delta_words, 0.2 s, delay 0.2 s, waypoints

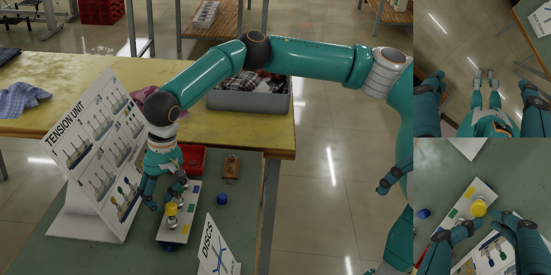R -93 632 761, -2 100 1, -82 -1 -57, 12, tips 0 -7 139, 12 22 147, -12 22 147. L 346 450 519, 0 100 0, -63 0 77, 126, tips 0 75 145, 12 -74 147, -12 -74 147. Camera 734, 0 52 85, 100 0 0

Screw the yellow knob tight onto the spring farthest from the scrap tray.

R right 19 down 2 near 13 ccw 1 tipright 1 open 22t500481507i500499500m500500500 L right 4 near 2 tipaway 0
